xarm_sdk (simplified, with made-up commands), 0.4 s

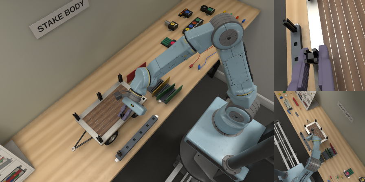R 432 404 985, 0 81 -58, 100 0 -1, 14. Base. Camera 146 596 1740, 36 -37 -86, -74 -67 -2
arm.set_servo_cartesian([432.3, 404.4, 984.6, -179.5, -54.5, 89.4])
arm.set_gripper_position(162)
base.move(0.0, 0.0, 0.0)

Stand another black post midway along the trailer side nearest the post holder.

arm.set_servo_cartesian([431.8, 405.1, 981.6, -180.1, -54.4, 89.8])
arm.set_gripper_position(303)
base.move(0.0, 0.1, 0.0)
